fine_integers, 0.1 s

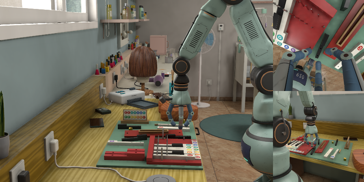R 311 -4 81, 0 1 -100, 2 -100 -1, 43, tips 0 -29 147, 25 15 147, -25 14 147. Base. Camera 371 1483 521, 8 -98 -20, -100 -8 -1
31063,-441,8091,-31336,-249,-33,4264,0,-2935,14670,2529,1506,14668,-2542,1434,14689,0,0,0

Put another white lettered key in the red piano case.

30395,-6432,8091,-31429,-259,-8,4277,0,-2944,14668,2520,1512,14669,-2548,1447,14684,-4,4,0
